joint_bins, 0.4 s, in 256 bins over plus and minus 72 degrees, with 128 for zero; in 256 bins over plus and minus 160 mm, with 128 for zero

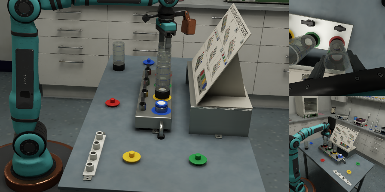R joints -46 -1 93 0 87 -8, 468 426 181, 0 0 -100, -81 58 0, 57. Base. Camera 1332 -956 753, -51 74 -44, 81 58 2

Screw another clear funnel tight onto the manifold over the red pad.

128 128 128 128 128 213 108 128 128 128
